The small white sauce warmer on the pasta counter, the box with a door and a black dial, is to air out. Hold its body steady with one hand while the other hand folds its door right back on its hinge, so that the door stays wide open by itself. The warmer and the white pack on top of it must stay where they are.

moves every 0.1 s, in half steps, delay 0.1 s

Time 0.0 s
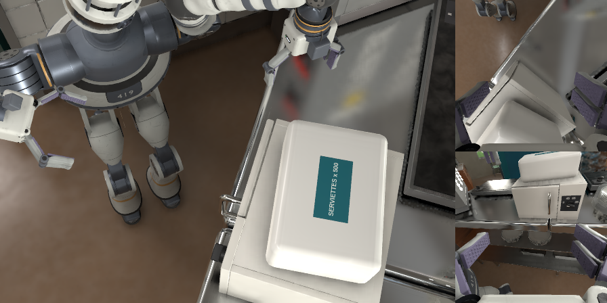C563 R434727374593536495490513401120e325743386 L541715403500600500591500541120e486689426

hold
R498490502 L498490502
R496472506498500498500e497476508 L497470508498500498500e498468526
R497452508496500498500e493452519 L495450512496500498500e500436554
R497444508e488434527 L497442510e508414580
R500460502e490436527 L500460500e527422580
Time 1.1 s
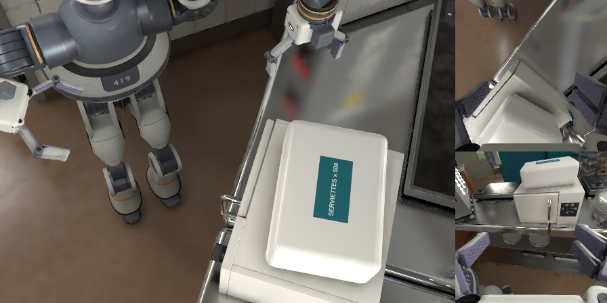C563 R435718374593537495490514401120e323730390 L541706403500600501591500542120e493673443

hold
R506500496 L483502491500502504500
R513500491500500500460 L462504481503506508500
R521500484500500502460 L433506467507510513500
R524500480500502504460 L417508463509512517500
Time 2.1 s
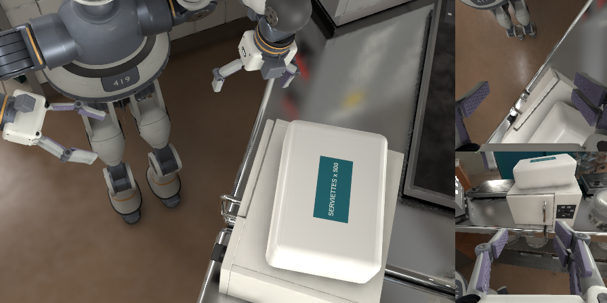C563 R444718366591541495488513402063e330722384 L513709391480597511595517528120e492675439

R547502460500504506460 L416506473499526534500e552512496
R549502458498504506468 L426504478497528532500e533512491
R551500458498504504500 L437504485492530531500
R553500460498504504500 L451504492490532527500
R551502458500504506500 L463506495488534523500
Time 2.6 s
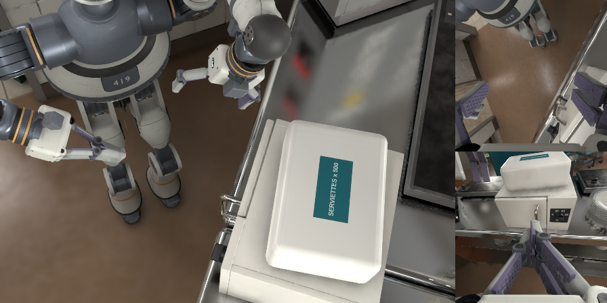C563 R456718357589545493486512402000e340713377 L495710386460590516592539506120e501677439

R551500458500504506500 L474506496485536517500
R547500460498504506500 L484506499483536513500
R545500464498504504500 L492506501483538509500
R543500466498504504500 L498506500482538505500
R541500467500504504500 L502508500482538499500
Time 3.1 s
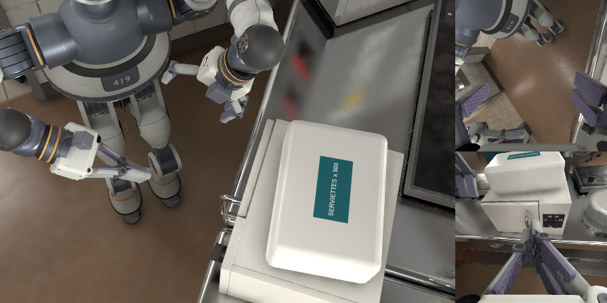C563 R467719348586550491483511402000e353707371 L491711385455587519584548474120e503678439

R539500467500504504500 L506510500482536497500
R536500469498504504500 L508510497482536495500
R536500471498504502500 L510510495481538493500
R534502471498504502500 L511510491483538489500
R532500473500504502500 L511510491485538487500
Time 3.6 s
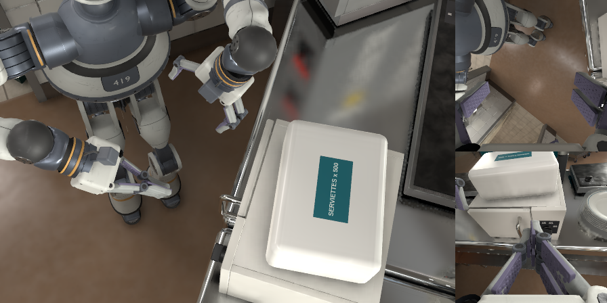C563 R476719340584553489480511403000e364704368 L492714385464591518572540443120e504678439

R532498475498504504500 L511512487485536487500
R530500475 L513514487485536487500
R530502475498502502500 L513516485485536487500
R528502476500502502500 L513516483487538485500
R526500478500504502500 L510514479487538483500
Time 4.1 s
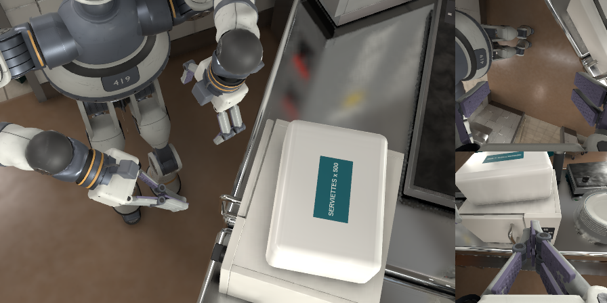C563 R484719334582555487478510403000e374703366 L495717381478596515554525419120e502678438

R526500480500504502500 L510514477489536483460
R526500480498504502500 L508516473489536483460
R526500480498502502500 L508518471489536483460
R526502480498502502500 L508520469489536483500
R524500480500502502500 L505520467491536483460
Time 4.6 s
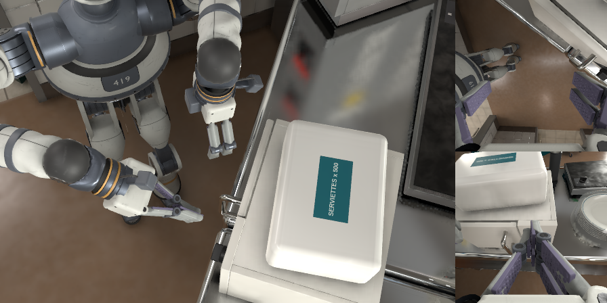C563 R490719329581557486476509403000e383703365 L497721375496599510529511405109e499679436

R524500480500504502500 L505520463490536481460
R524500480 L503520460490536481475
R524502480498502502500 L501522460492536481500
R525500482498502502500 L500522456492536481500
R524500480498502504500 L500524452492538481500
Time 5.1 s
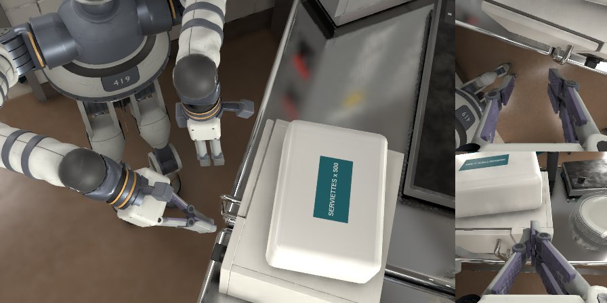C563 R496720325579559485475509404000e392704365 L498726367513599502500502400055e495680432

R522500480500504502500 L498524450492536481500
R521502482500504502500 L496524450494534480500
R519502484 L496522452495530482500
R515500489 L497518462497524486500
R511500493 L498512472497516490500
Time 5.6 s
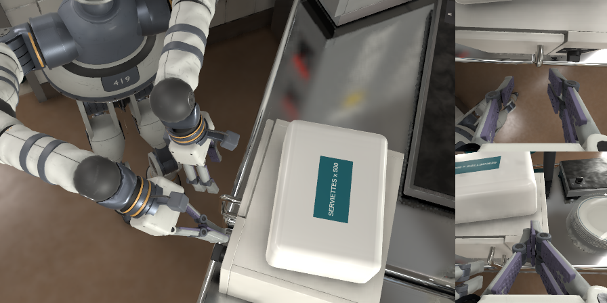C563 R501720321578561483473509404000e401705366 L498731355527596493473501404055e491684426

R506500496498502500500 L497506484498508494500
hold
hold
hold
R508514497 L508520499
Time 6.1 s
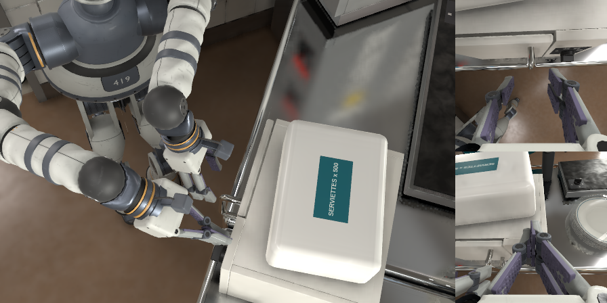C563 R502720320577561482472508404000e404705366 L497732352530595490468501405055e489686424

R518528497 L514542497
R536542493 L522568494
R545544488 L526580494
R545542488500500500500 L526584494500502500500
R537538491 L526582494
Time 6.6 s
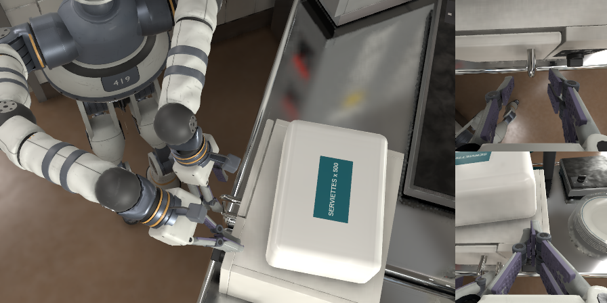C563 R508728318577561483472508404000e409709366 L501745351530595491468501405055e492686424

R522530494 L519566492
R510524497 L516550495498500500460
R502516498 L510530497498500500460
R500514500 L506514500500500500460
L502506500
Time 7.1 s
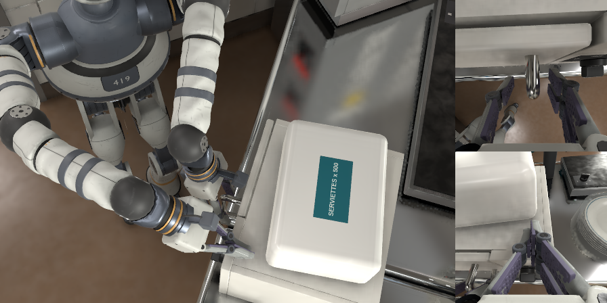C563 R512733318578560482472507404000e414713366 L505758350530595490467500406055e495689422

hold
L500500498500500500461
hold
R502514500
hold
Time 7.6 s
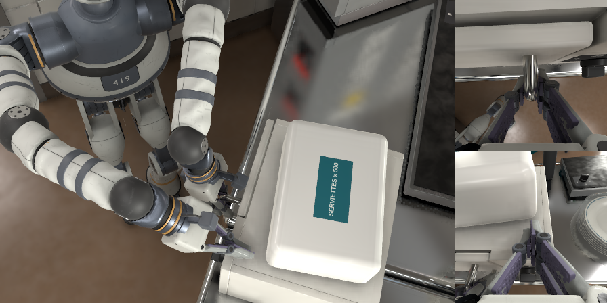C563 R512733318578560482472508404000e414713366 L505759350530595490467500406015e495690421

hold
hold
R502512500 L496498506500504500500
L491498511500508500500
R502510500 L479498518502516500500
L470498527504522502500
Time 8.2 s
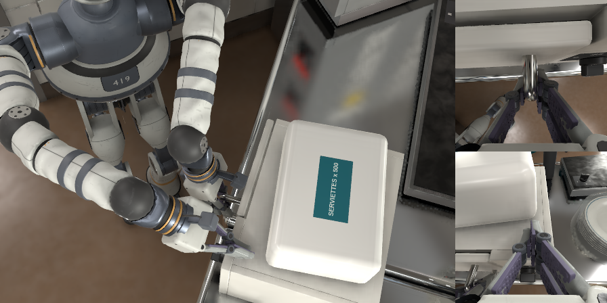C563 R512733318578560482472508404000e414713366 L505759350530595488465499406014e495689422

L459498535504528502500
L457498542504532502500
L458498548504536502500
L458498552506540504500
L460498555506540504500
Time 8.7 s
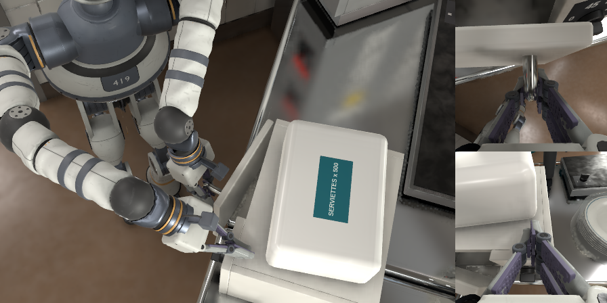C563 R512733318578560482472508404000e414713366 L495759357525595482444499417014e495682429

L463498559508540505500
L467498563508540505500
L471498565510540505500e543488539
L477500566510540503500e561500531
L481500566510540503500e576512526
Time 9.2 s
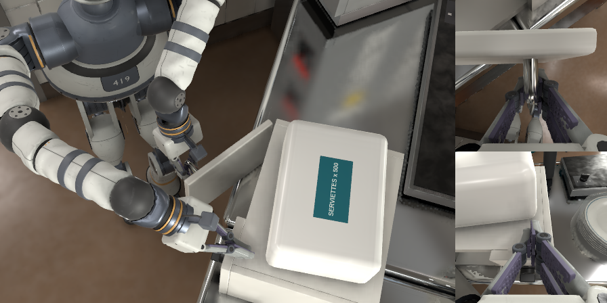C563 R512733318578560482472508404000e414713366 L486759370515597479420499440014e501677439

L485500567510540503500e580520522
L489500567510540503500e584528519
L496500569512540503500e578530520
L499500566512540503500e564526523
L504500568512540501500e564532521
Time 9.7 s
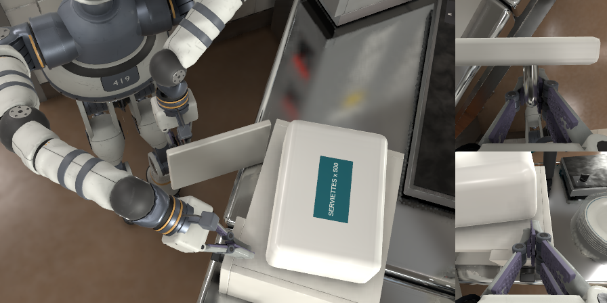C563 R512733318578560482472507404000e414713366 L481759385506598481405500470014e519681445

L508500568510540501500e558532523
L513500567510540499500e554530528
L517500567510540499500
L521500566510540499500
L525500564510542497500e547532534
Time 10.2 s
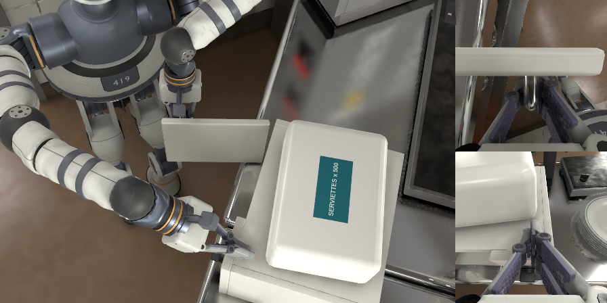C563 R512733318578560482472507404000e414713366 L482759401500599487400500503014e532687452

L529500562510542497500e548542528
L533500562508542497500e547544534
L535500555506538498500e541540539
L534500549506536498500e537538539
L531500542506530498500e532542525
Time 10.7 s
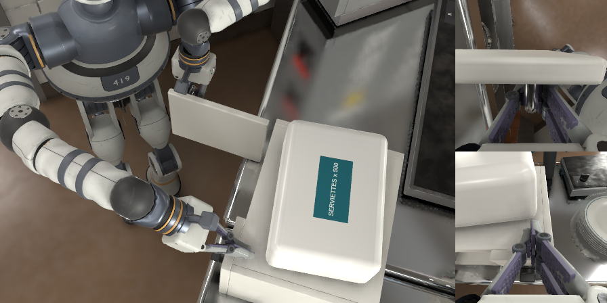C563 R512733318578560482472507404000e414713366 L488759415497600492406500535014e543696461

L527498532504524498500e526536522
L520498520502516498500
L513498513502510500500
hold
L506498505
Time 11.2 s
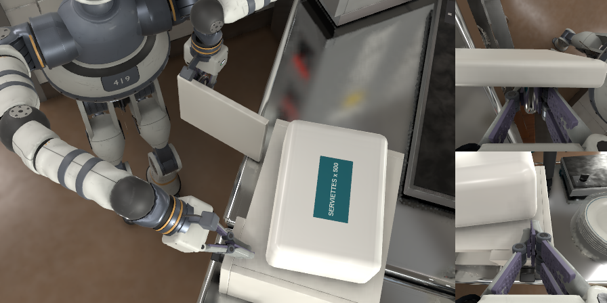C563 R512733318578560482472507404000e414713366 L494759422497600494414500552014e549704467

hold
hold
L504498504502500498500
L504498504502500498536
hold
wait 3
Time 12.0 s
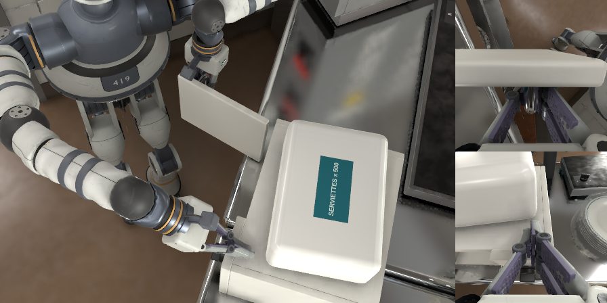C563 R512733318578560482472508404000e414713366 L494759422496600494415500553014e549704467

hold
L500502498
hold
R496502500500500502540 L500492500
R490486503502500502540 L500476502
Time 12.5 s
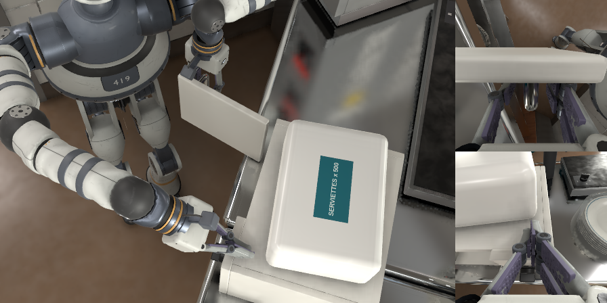C563 R512733318578560482472508404000e414713366 L494759423497600495415500553050e549704467

R477462510502500502540 L501454508500502500540e499496508
R461432517500500500540 L501430512498502500540e500500506
R450424524500500502540e452450508 L505414518498502502540e501498508
R446424526500498502540e449448510 L511404517500502502540e497488512
R450434524502498502540 L511412517500504502540e491484513
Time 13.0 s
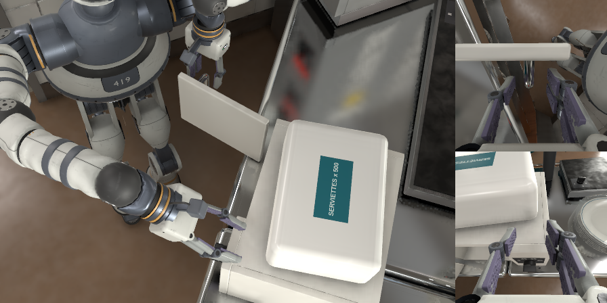C563 R506723320577561482472508404051e408707366 L495747425497600493415501553056e549703469

R459454517502498502540 L509432513502502500540
R473466510502500500534 L507456507500502500530
R487484507 L504478504
hold
hold
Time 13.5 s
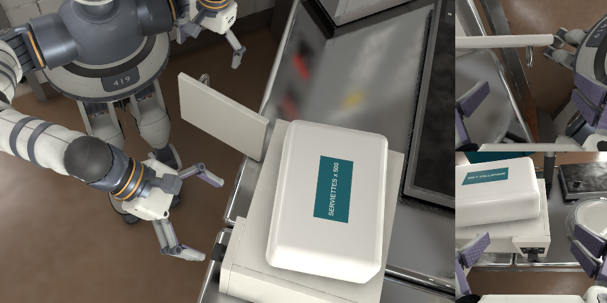C563 R497711324577561482472508404120e400700368 L497732428495600493417500555120e547700472

hold
hold
hold
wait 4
R502502498
hold
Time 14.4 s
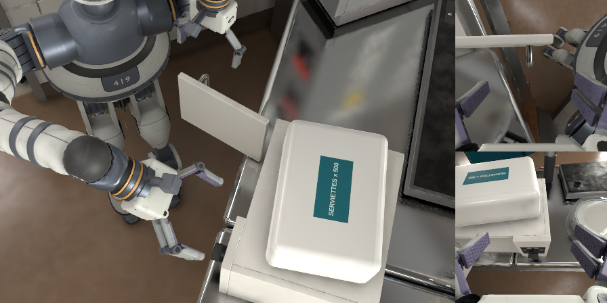C563 R498711324577561483472508404120e400700368 L497732428496600493417500555120e547700472

hold
hold
hold
hold
hold
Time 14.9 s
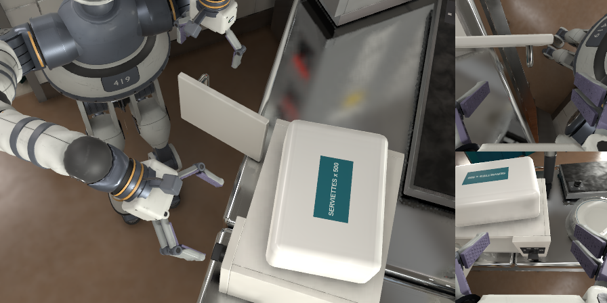C563 R498712324577561483472508404120e400700368 L497732428496600493417500555120e547700472

hold
hold
hold
